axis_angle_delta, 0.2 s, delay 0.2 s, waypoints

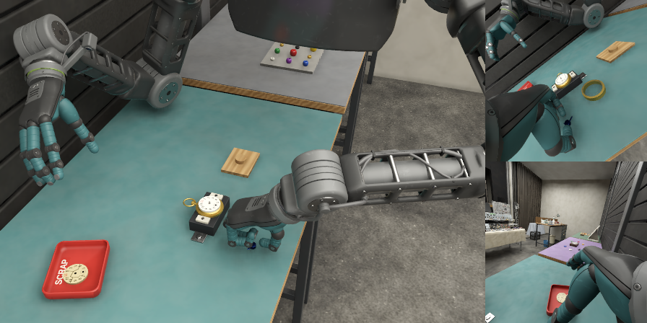R 468 -273 166, 19 50 -84, 95 10 28, 96, tips 15 -12 123, 21 106 124, 4 106 125, -13 107 122. L 410 13 6, 0 0 -100, 5 100 0, 10, tips 18 -29 107, 18 -65 108, 6 -44 74, -10 -40 66. Base. Camera 956 187 660, -73 -26 -63, -33 94 0

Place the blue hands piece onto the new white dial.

right position: 0.0 0.0 0.0; thumb: 0.0 0.0 0.0
left position: -0.2 -0.1 -1.1; gripper: 1.1; thumb: 0.0 0.0 0.0; index: 0.0 0.0 0.0; middle: 0.0 0.0 0.0; ring: 0.0 0.0 -0.1
